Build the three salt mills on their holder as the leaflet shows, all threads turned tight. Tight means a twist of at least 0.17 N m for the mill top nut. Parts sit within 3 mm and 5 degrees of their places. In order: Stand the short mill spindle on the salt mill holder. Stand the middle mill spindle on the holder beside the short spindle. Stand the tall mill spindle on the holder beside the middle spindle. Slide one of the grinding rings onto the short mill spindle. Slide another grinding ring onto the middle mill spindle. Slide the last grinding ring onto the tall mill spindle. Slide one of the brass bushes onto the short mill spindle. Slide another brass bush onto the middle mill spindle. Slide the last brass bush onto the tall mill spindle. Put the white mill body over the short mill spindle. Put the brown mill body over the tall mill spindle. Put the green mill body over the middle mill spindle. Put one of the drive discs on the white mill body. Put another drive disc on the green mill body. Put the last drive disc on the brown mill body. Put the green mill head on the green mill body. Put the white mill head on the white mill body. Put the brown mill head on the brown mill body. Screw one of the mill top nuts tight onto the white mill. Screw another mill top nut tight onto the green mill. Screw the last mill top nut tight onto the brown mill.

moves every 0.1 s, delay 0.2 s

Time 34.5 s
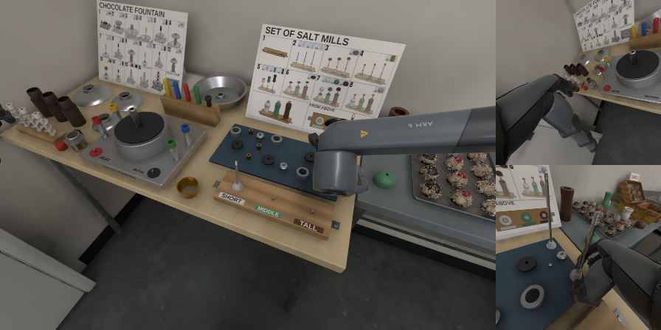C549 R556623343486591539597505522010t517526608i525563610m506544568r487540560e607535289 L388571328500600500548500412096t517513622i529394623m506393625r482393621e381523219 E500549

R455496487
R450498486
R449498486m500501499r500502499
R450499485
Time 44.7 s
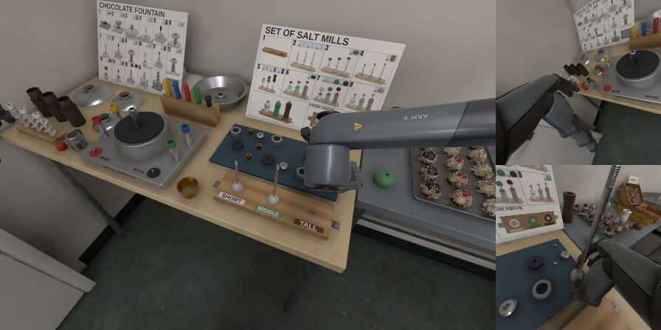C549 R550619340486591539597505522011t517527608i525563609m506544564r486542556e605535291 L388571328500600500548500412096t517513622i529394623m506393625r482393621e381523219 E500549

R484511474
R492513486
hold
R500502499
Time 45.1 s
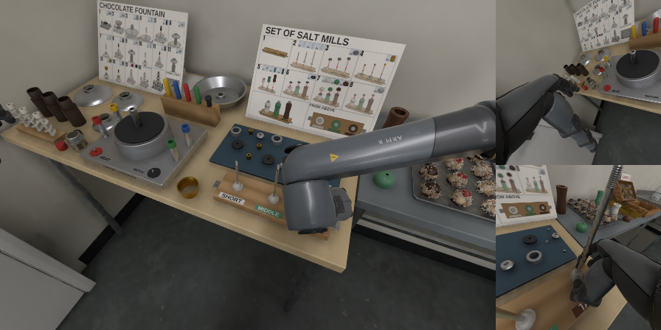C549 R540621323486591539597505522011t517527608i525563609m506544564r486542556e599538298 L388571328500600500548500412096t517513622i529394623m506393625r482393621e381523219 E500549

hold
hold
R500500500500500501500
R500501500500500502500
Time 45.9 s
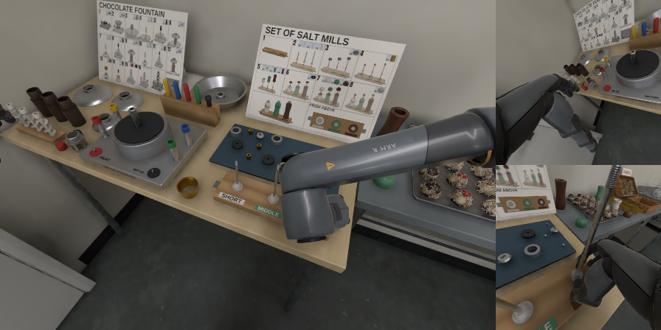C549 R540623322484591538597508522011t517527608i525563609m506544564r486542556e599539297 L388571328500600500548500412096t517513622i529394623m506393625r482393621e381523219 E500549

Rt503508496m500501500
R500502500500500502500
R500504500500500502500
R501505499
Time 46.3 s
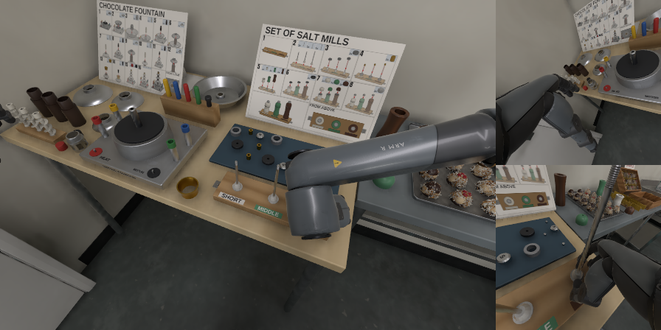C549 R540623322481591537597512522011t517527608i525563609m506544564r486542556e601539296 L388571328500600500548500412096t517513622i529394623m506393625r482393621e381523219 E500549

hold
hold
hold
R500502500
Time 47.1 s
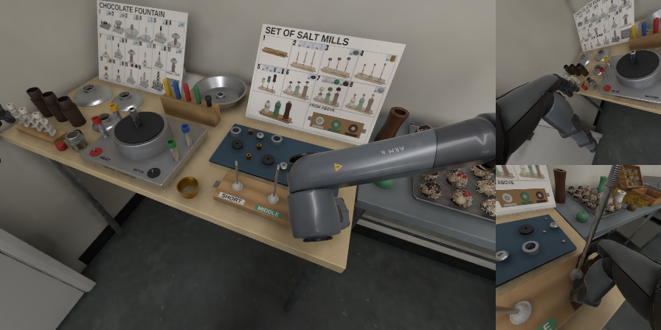C549 R540626322479590537597513522011t518527608i525563609m506545564r486542556e601540296 L388571328500600500548500412096t517513622i529394623m506393625r482393621e381523219 E500549

hold
Rt502506498i500493497
Rt501502499i500498499
Rt500499500i500501500
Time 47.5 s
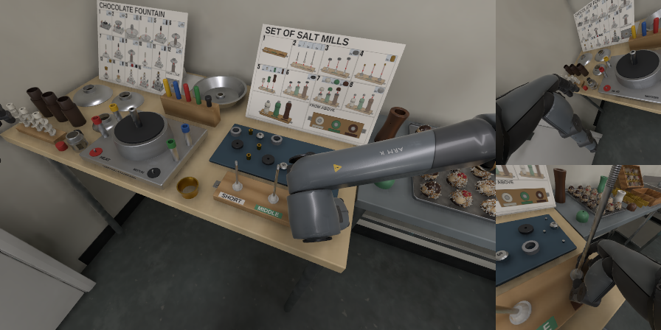C549 R540626322479590537597513522011t518527608i525563609m506545564r486542556e601540296 L388571328500600500548500412096t517513622i529394623m506393625r482393621e381523219 E500549

Ri500502500
Rt500497500i500503500
Rt500497500i500504501
Rt500494501i501508501m500500502r500499502
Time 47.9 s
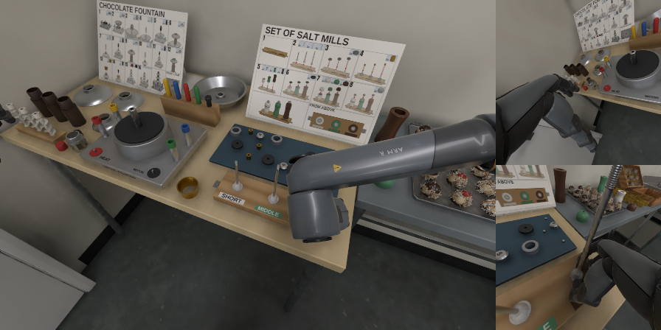C549 R540626322479590537597513522012t518526608i525564608m506545564r486542556e601541296 L388571328500600500548500412096t517513622i529394623m506393625r482393621e381523219 E500549

Rt500495500i501510501m500499505r500499505
Ri501510500m500498507r500499505
Ri501508500m500499508r500499506
Rr500499505
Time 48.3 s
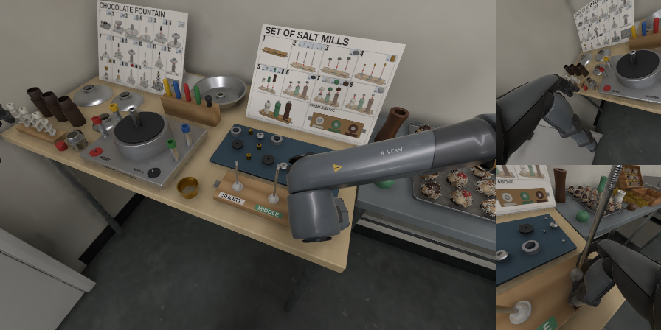C549 R540626322479590537597513522021t518521609i526570609m506545566r487542559e601540296 L388571328500600500548500412096t517513622i529394623m506393625r482393621e381523219 E500549

Ri500503501m500500504r500499504
R501500500m500500502
Ri500501502r500500501
R501500499i500500502r500500501
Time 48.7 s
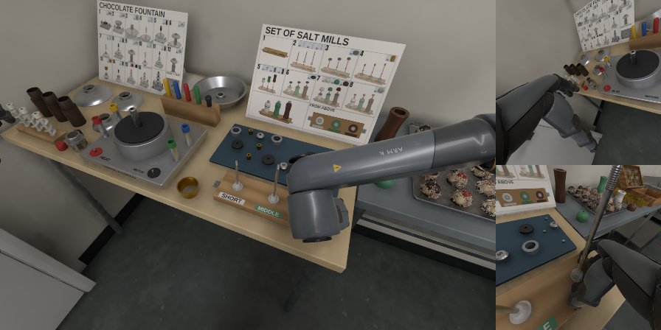C549 R540626322479590537597513522024t518519608i527576608m506544574r487540565e601540296 L388571328500600500548500412096t517513622i529394623m506393625r482393621e381523219 E500549

R502497493i500499501
R503493486i500499501
R503487484i500498500
R503483485
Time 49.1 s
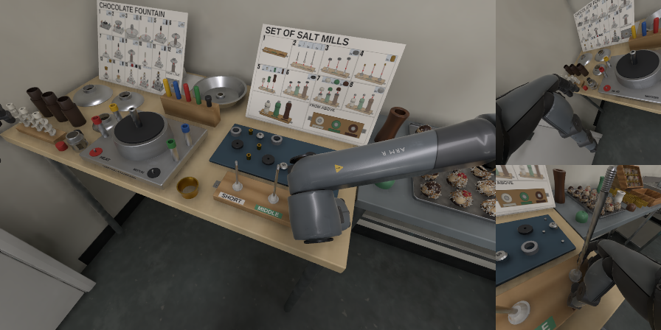C549 R540625320479590537597513522024t518519608i527576610m506544575r487540566e602540295 L388571328500600500548500412096t517513622i529394623m506393625r482393621e381523219 E500549

R502480491i500498499
R501479497
R500486500
hold
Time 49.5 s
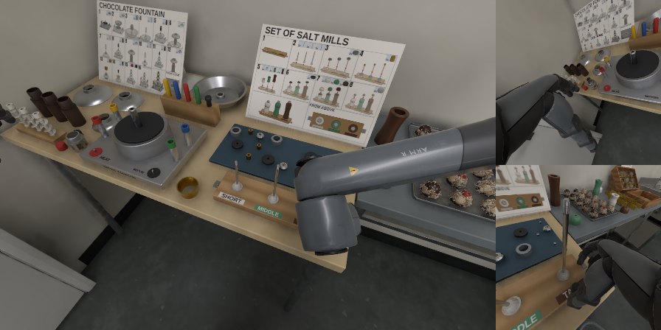C549 R541619315479590537597514522023t518519608i526574610m506544575r487540567e604536292 L388571328500600500548500412096t517513622i529394623m506393625r482393621e381523219 E500549

R500500500
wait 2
Rt499499503i500503506
Rt499490511i501513513
Rt499478515i502525515
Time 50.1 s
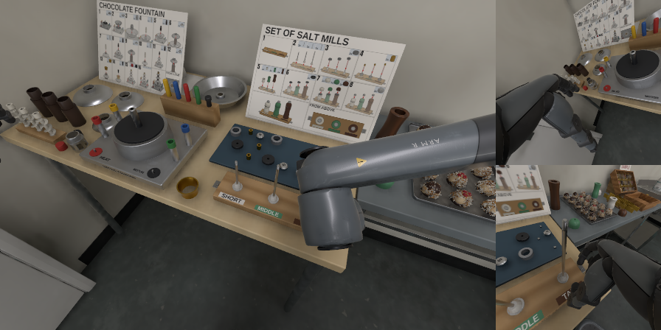C549 R541615314479590537597513522023t518519608i526573609m506544575r487540567e605534291 L388571328500600500548500412096t517513622i529394623m506393625r482393621e381523219 E500549

Rt500473510i502527508
Rt501478503
hold
Rt500495499
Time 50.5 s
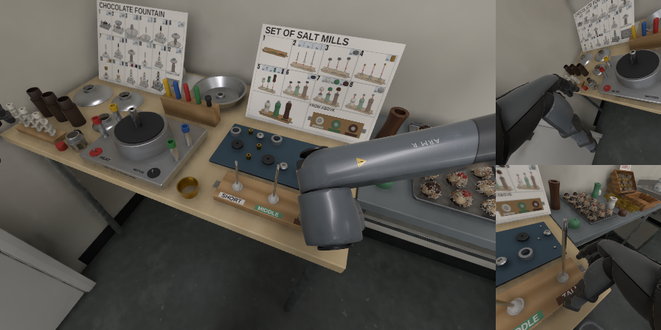C549 R541615314479590537597513522061t517496623i529602625m506544575r487540567e605534291 L388571328500600500548500412096t517513622i529394623m506393625r482393621e381523219 E500549

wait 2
Rt500499500
hold
Rt500505501i500499500
R500491500t500512502i499494501
R500479500t500515502i499489501
R500465500500500499500i499486501
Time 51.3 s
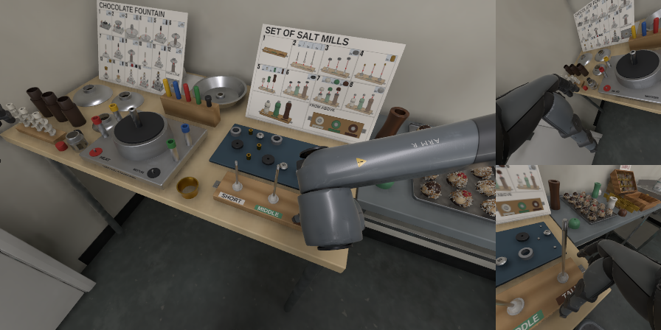C549 R541615314479590537597513522070t517487622i529604624m506544575r487540567e605534291 L388571328500600500548500412096t517513622i529394623m506393625r482393621e381523219 E500549

R500455500i499488500
R499450502500500499500i499489500e505474483
R499450505500499499500t500502498i499489500e504475482
R497456516501499498500t500507499i500495500
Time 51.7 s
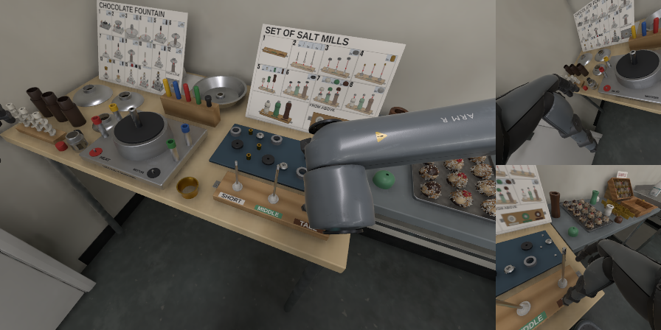C549 R541601314480591537597513522047t517503626i527589625m506544575r487540567e607527286 L388571328500600500548500412096t517513622i529394623m506393625r482393621e381523219 E500549

R494466530t500509500i500495500
R491481542500499499500t500510500i500496500
R490496548500499498500t500501500i500495499
R490508549t500497500i500499500
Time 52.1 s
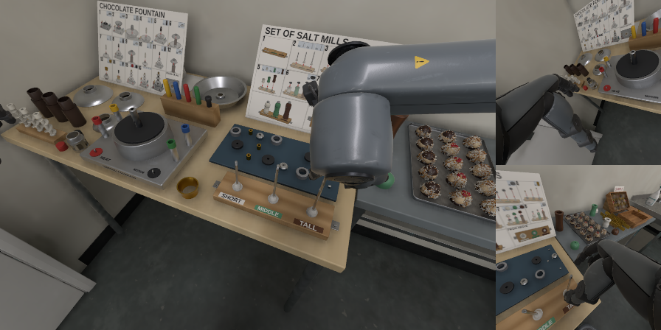C548 R540582321481591538597510523037t517509624i527580625m506544575r487540567e607519282 L388571328500600500548500412096t517513622i529394623m506393625r482393621e381523219 E500549

R491517547501500499500t500501500
R492525544501499499500
R492530541502499499500
R493534538t500503500i500496500e480514520
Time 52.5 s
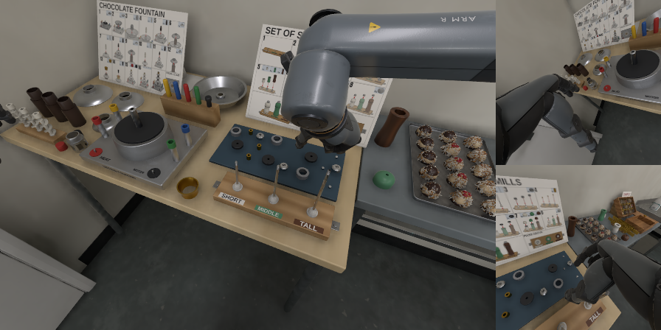C549 R536584342483591537597508523034t517510624i526577625m506544575r487540567e600522291 L388571328500600500548500412096t517513622i529394623m506393625r482393621e381523219 E500549

R493535537501499499500t500501500i500499500
R493535537501499498500t500501500
R493536537
R492536537501499499500
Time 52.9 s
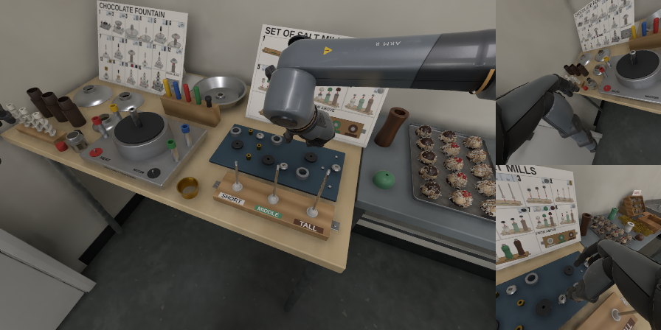C549 R532598359484591538597506525029t517515624i526576625m506544575r487540567e591529300 L388571328500600500548500412096t517513622i529394623m506393625r482393621e381523219 E500549

R492535536
R492530530
R493525523
R495516513
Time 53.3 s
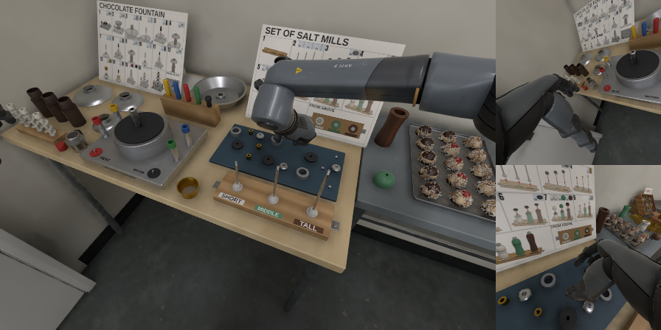C549 R528612376486592537597504525029t517515624i526577625m506544575r487540567e581538307 L388571328500600500548500412096t517513622i529394623m506393625r482393621e381523219 E500549

R498507504
R500502500501500500500
hold
hold
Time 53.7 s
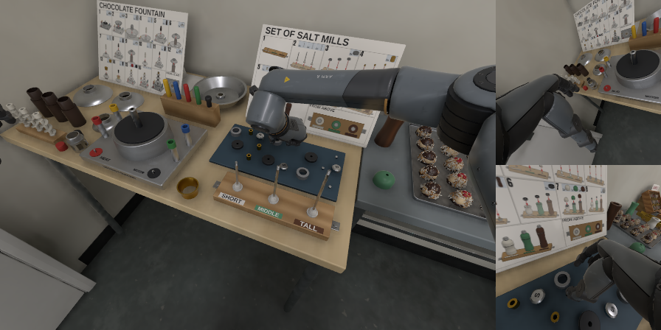C549 R526619382486591538597504525029t517515624i526577625m506544575r487540567e575543310 L388571328500600500548500412096t517513622i529394623m506393625r482393621e381523219 E500549

R497504506
R494509513
R493513514501500500500
R495514510
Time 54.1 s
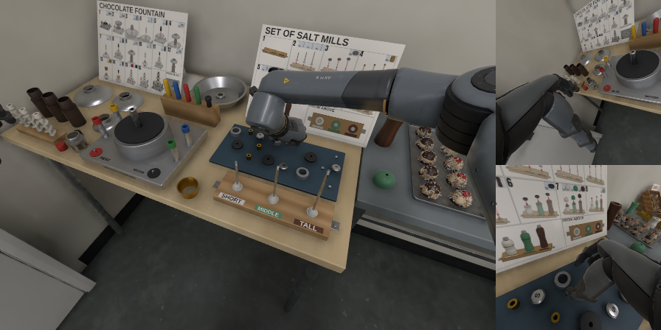C549 R526620383486591538597504525029t517515624i526577625m506544575r487540567e574544310 L388571328500600500548500412096t517513622i529394623m506393625r482393621e381523219 E500549

R498510504
R500504501
hold
Rt499501500
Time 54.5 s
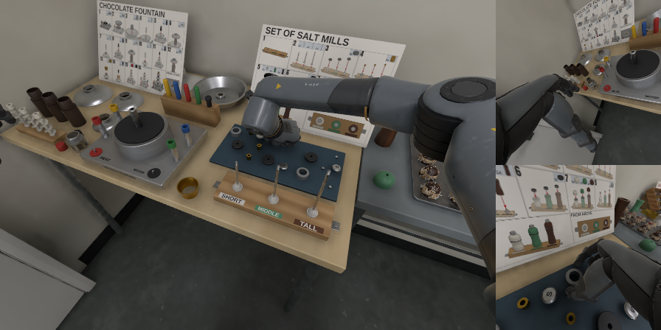C549 R524625388486591539597504525029t517515624i526577625m506544575r487540567e570548311 L388571328500600500548500412096t517513622i529394623m506393625r482393621e381523219 E500549

Ri500498500
Rt499505500i499494500
hold
Rt499505500i499494500
Rt499505500i499494500
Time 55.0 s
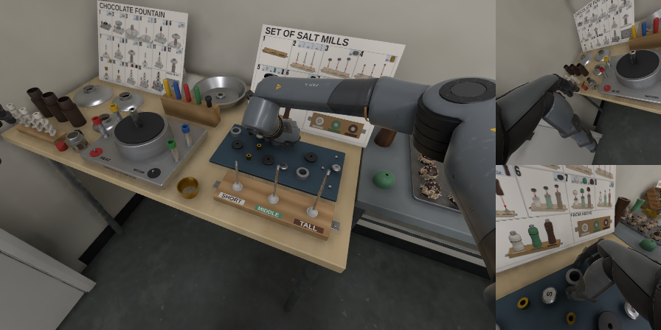C549 R524625388486591539597504526028t517515624i526575625m506544575r487540567e569548312 L388571328500600500548500412096t517513622i529394623m506393625r482393621e381523219 E500549

R501502500t499505500i499494500
Rt499506500i499494500
Rt500503499i500497499
Rt500507498i500494498m500500499r500500499
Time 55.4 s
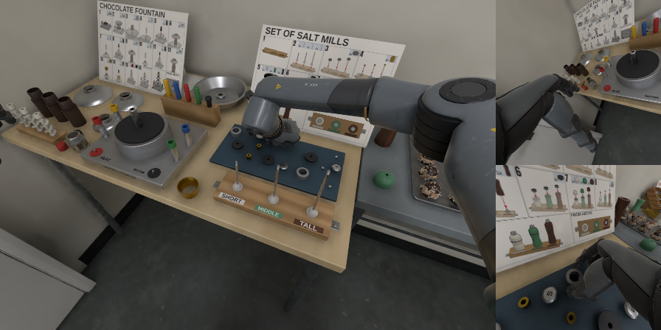C548 R523625388485591539597505526021t517518624i525567625m506544575r487540567e569548312 L388571328500600500548500412096t517513622i529394623m506393625r482393621e381523219 E500549

Rt500511498i499491497m500500497r500500497
R501501500t500514498i499490497
R500493499t500513498m500500497r500500497
R499481498i499490497m500500497r500500497
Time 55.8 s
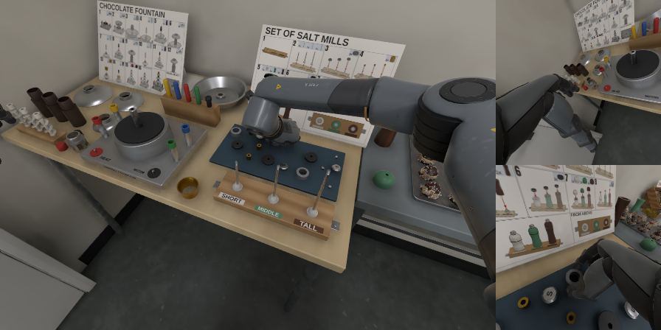C549 R523625388485591539597505526020t517519624i525565625m506544573r487540565e570548312 L388571328500600500548500412096t517513622i529394623m506393625r482393621e381523219 E500549

R493472489t502509499i499492498m500500497r500500497
R485470475500498500500t502506499i499495499m500500497r500500497
R478472464m500500497
R475473460500498500500t502508499i499493498m500500497r500501498
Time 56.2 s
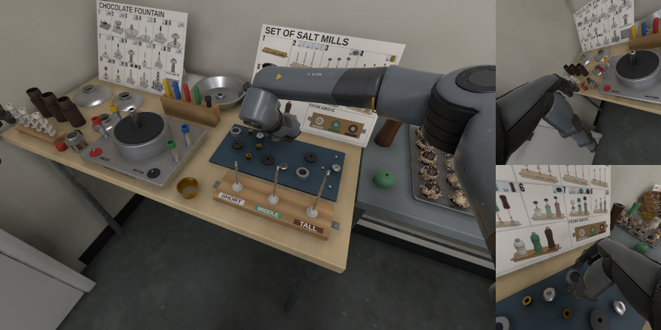C549 R521617384485591539596504526019t516520624i525566625m506544569r487540561e571544311 L388571328500600500548500412096t517513622i529394623m506393625r482393621e381523218 E500549

R473474459500498499500t502509499i499491498
R473474458499498499500t502510498i499490497m500501498r500501498
R473474458499497500500t502511498m500501498r500501498
R473474458t502512498i499489497m500501498
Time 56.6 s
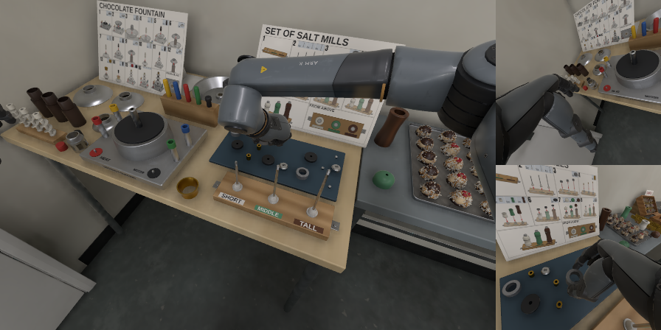C549 R511605367485591539595504530019t517520624i525566625m506544566r487541559e572536310 L388571328500600500548500412096t517513622i529394623m506393625r482393621e381523219 E500549

R473474458499498500500r500501499
R473474458499497500500r500501499e482479498
R478484466e482479497
R486499477500499500500e484487498
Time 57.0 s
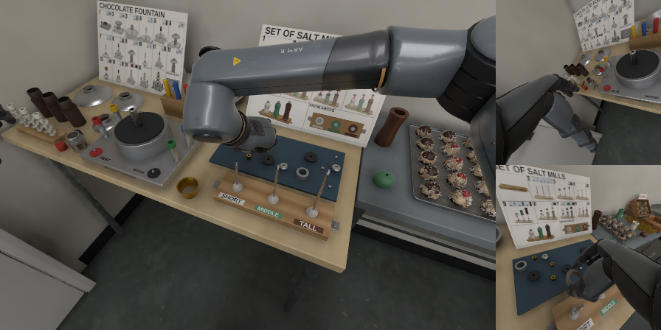C549 R499594348483591538594504533019t517520623i525566625m506545564r487542557e568530310 L388571328500600500548500412096t517513622i529394623m506393625r482393621e381523219 E500549

R493505488t502511498i499490497e490494499
R498503497t502507499i499493498
R500501500t502505500i500495499m500500501r500500501
Rm500499502r500499502
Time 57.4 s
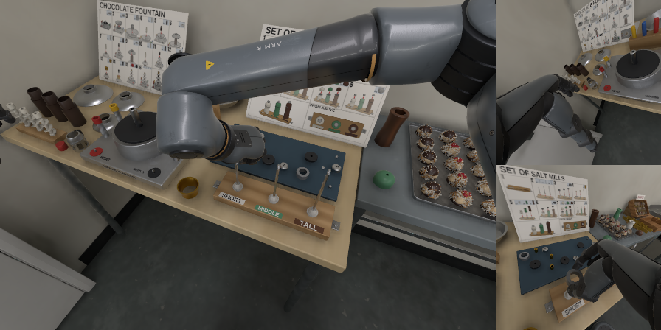C549 R494593340483591538594504535019t517520623i525566625m506545564r486543556e561523309 L388571328500600500548500412096t517513622i529394623m506393625r482393621e381523219 E500549

Rm500499503r500499503
R500506501t501506499
R501515502
R502525501
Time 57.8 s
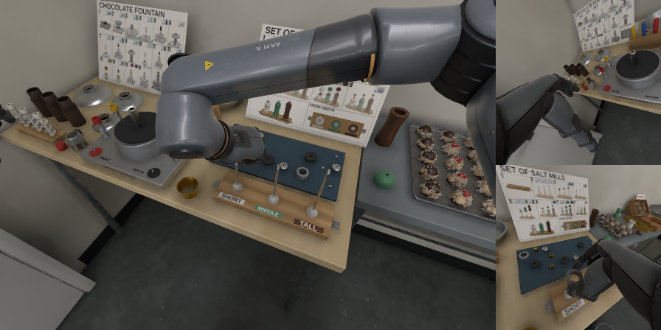C549 R494593340482591537594504535020t517519624i525566625m506544566r487542559e561523309 L388571328500600500548500412096t517513622i529394623m506393625r482393621e381523219 E500549

R501534500
R500538500
R500538500i499494498m500500501
R500533499t500507499i499492498
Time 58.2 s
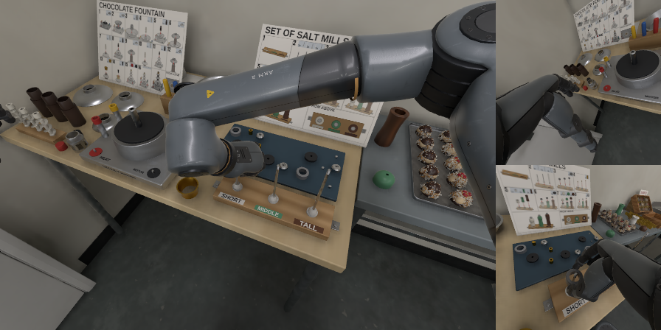C549 R494605340483591537594504535019t517519624i525566625m506544567r487542559e559528310 L388571328500600500548500412096t517513622i529394623m506393625r482393621e381523219 E500549

R500524499t500509499m500500499r500500499
R501518500t501509499m500501498
R501515500t502506499i500495498
R500510499m500501500
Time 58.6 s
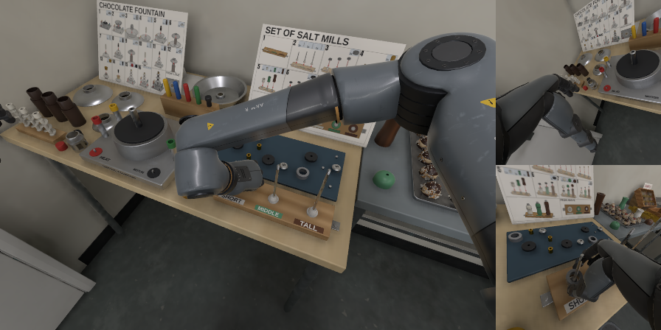C549 R494618340482591537594504535019t516520624i525566625m506544567r487542559e556536312 L388571328500600500548500412096t517513622i529394623m506393625r482393621e381523219 E500549

Rm500499501r500500501
Ri500493499
Rt500505500
R500501500i499494499
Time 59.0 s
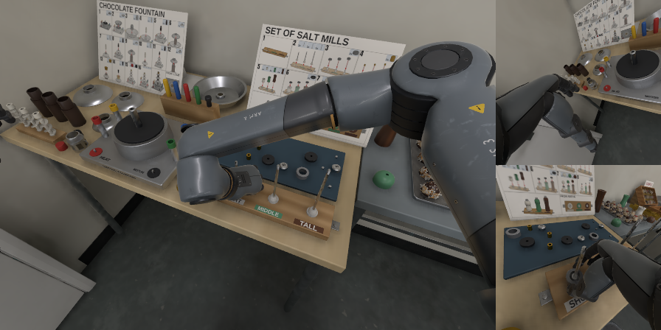C549 R494621340482591538594504535019t518520623i525567625m506544567r487542559e555538313 L388571328500600500548500412096t517513622i529394623m506393625r482393621e381523219 E500549

Rt500502500i500498499
Rt500500499i500501500
Rt500499500i500502500
Rt500498500i500502500
Rt500498500i500502500
Rt500496500i500504500
R500499500i501507500m500500504r500499503
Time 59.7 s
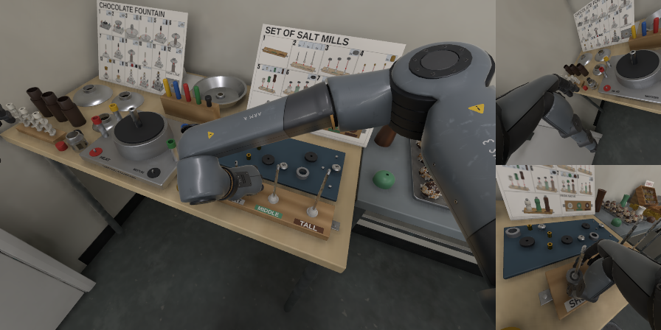C549 R494622340482591537594504535022t517518624i525569625m506544567r487542560e555538312 L388571328500600500548500412096t517513622i529394623m506393625r482393621e381523219 E500549

Rt500499500i501507500m500500506r500499505
Rm500500506r500499505
Rm500500504r500499504
hold
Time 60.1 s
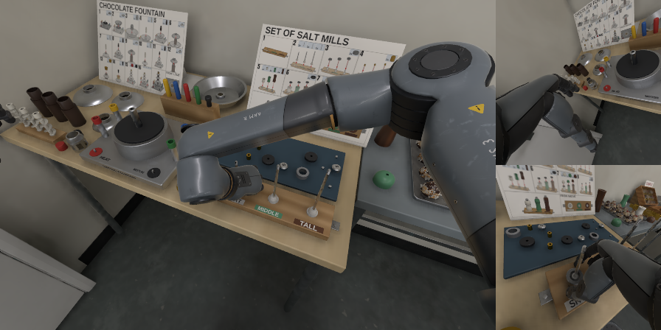C549 R494622340482591537594504535029t517515624i526576625m506544571r487541563e555538312 L388571328500600500548500412096t517513622i529394623m506393625r482393621e381523219 E500549

hold
Rm500500501r500500501
R500499500
R503494494
R505488487
R506479485500499500500
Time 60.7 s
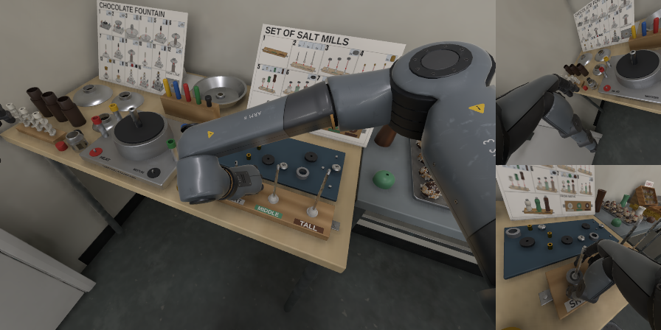C549 R494621340482591537594504535028t517516624i526577625m506544575r487540567e555538312 L388571328500600500548500412096t517513622i529394623m506393625r482393621e381523219 E500549

R505470486
R503461492500498500500
R502454499500497500500
R501454511500496500500
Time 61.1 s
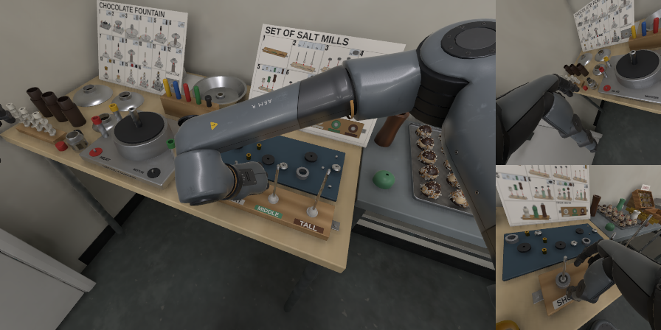C549 R497610334482591537593504536028t517516624i526577625m506544575r487540567e559532311 L388571328500600500548500412096t517513622i529394623m506393625r482393621e381523219 E500549

R501461525499496499500
R502476538499496499500
R502492547500496500500
R502506550500497500500
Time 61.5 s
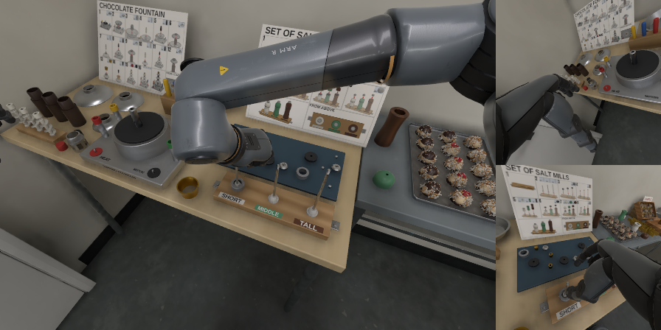C548 R497592341480591535591504541028t517516624i526577625m506544575r487540567e565522308 L388571328500600500548500412096t517513622i529394623m506393625r482393621e381523219 E500549

R502515549501497500500
R502522546501496500500
R503527544501496500500
R502530542501496501500
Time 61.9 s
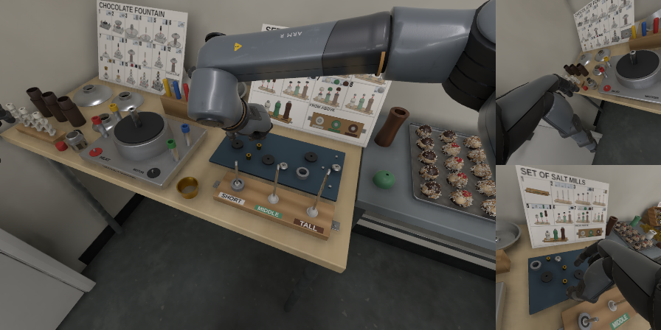C549 R498595362479591534589504546028t517516624i526577625m506544575r487540567e566525309 L388571328500600500548500412096t517513622i529394623m506393625r482393621e381523219 E500549

R502532542501497501500
R501532541500497500500
R500531539500497500500
R496528532501498500500
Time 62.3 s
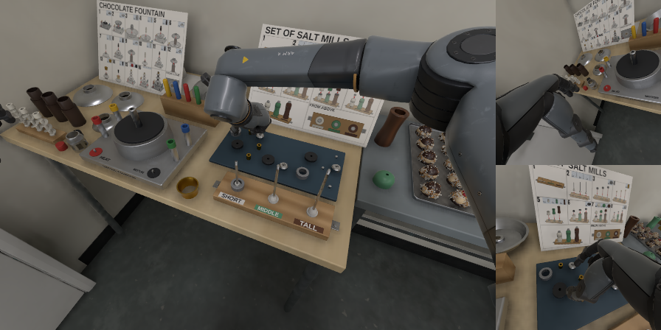C549 R498608381477592533586504550028t517516624i526577625m506544575r487540567e562534311 L388571328500600500548500412096t517513622i529394623m506393625r482393621e381523219 E500549

R491524522
R491516511
hold
R499502500
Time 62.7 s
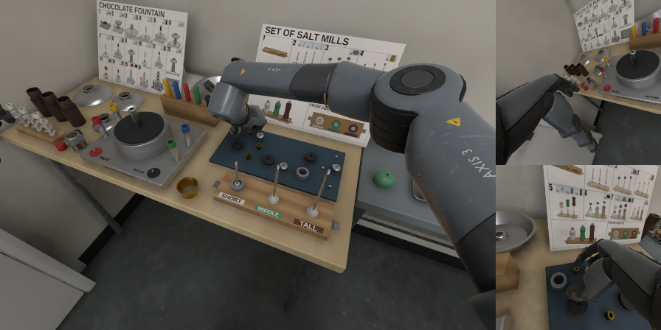C549 R496619393476592532585504552028t517516624i526577625m506544575r487540567e553544313 L388571328500600500548500412096t517513622i529394623m506393625r482393621e381523218 E500549

hold
hold
R495504505
R489508511500499501500
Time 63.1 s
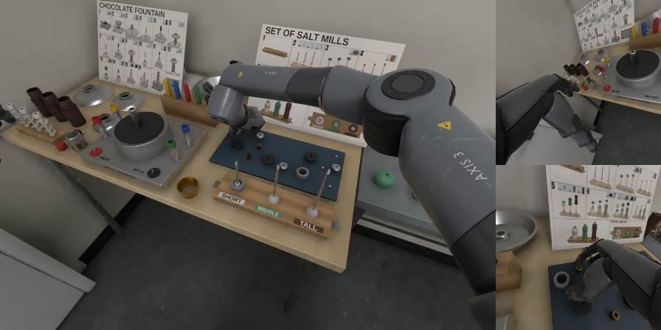C549 R495619394476591533585504552028t517516624i526577625m506544575r487540567e551546313 L388571328500600500548500412096t517513622i529394623m506393625r482393621e381523219 E500549

R488512511
R492513508
R496510503
hold
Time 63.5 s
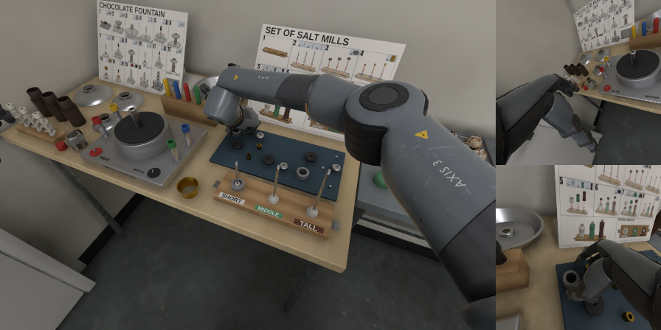C549 R491623398475591532585504553028t517516624i526577625m506544575r487540567e545550312 L388571328500600500548500412096t517513622i529394623m506393625r482393621e381523219 E500549

R501501500t499500500
hold
Rt499501500i500499500
Rt499505500i499495500
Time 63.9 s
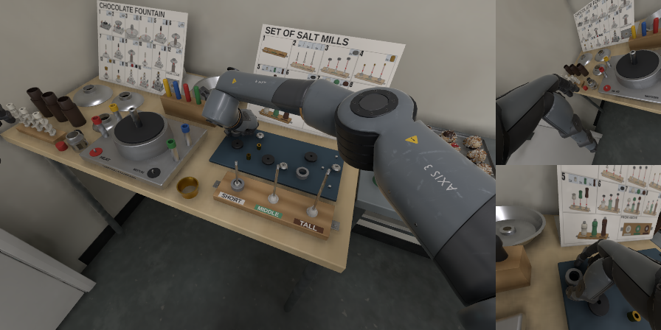C549 R491625398475591532585505553029t517515624i526577625m506544575r487540567e543552312 L388571328500600500548500412096t517513622i529394623m506393625r482393621e381523219 E500549

hold
Ri499495500
Rt499505500i499495500
Ri499495500
Rt499505500i499494500
